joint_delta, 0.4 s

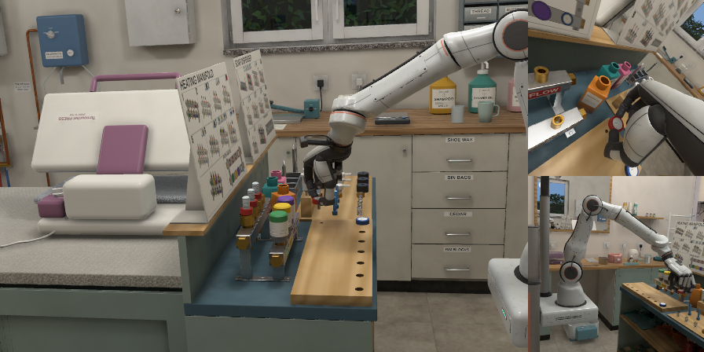R joints 17 9 112 -56 45 64, 594 -248 940, 2 -2 -100, 47 -88 2, 14, tips 24 41 154, 24 92 156, 9 61 92, -14 58 83, -30 58 75. Torso joints 441. Base. Camera 450 1349 1435, 17 -95 -25, -98 -17 -5

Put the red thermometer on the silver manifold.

R422539362518648430487t501514495i502487494m500503497r499502497l500502497 B500500500
